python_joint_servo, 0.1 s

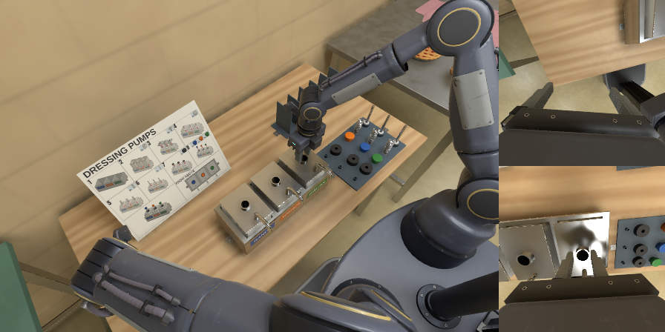R joints -9 45 7 99 -34 47 40, 470 -97 172, 0 0 -100, 0 -100 0, 32. L joints 9 9 -25 101 -14 60 -47, 359 447 303, 0 0 -100, -35 -94 0, 110. Torso joints 587. Base. Camera 157 346 906, 45 -32 -83, -64 -76 -5
right.servo_j([-0.166, 0.781, 0.118, 1.732, -0.589, 0.816, 0.704])
right.gripper.move(0.032)
left.servo_j([0.153, 0.163, -0.438, 1.756, -0.251, 1.056, -0.829])
left.gripper.move(0.110)
torso.move(0.587)
base.move(0.000, 0.000, 0.000)

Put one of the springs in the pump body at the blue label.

right.servo_j([-0.160, 0.760, 0.123, 1.733, -0.581, 0.834, 0.690])
right.gripper.move(0.036)
base.move(0.000, 0.000, -0.001)
